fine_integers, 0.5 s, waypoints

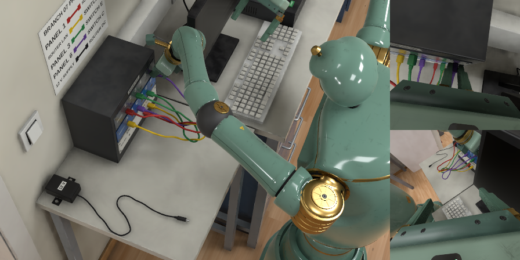R 419 -277 307, 30 67 -67, 91 -41 0, 110. L 645 -98 191, 54 -2 -84, -2 -100 1, 13. Base. Camera 72 948 1526, 23 -54 -81, -92 -40 1
41888,-27683,30675,-21289,-13680,-9362,11000,64504,-9834,19054,29992,-179,8799,1328,0,0,0

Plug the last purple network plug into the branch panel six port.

41827,-27658,30706,-21293,-13682,-9361,11000,64188,-9818,19085,29994,-185,8692,2827,0,0,0
